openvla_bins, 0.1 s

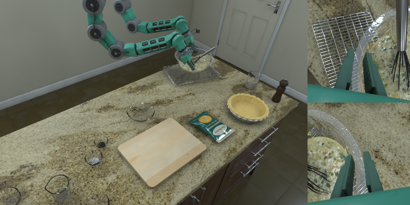R 272 -224 1545, 55 68 48, -20 67 -72, 20. L 318 -384 1735, 53 74 42, -19 58 -79, 20. Base. Camera 994, 3 -76 -65

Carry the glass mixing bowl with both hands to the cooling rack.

128 128 128 128 128 128 0 128 128 128 128 128 128 1 128 142 130
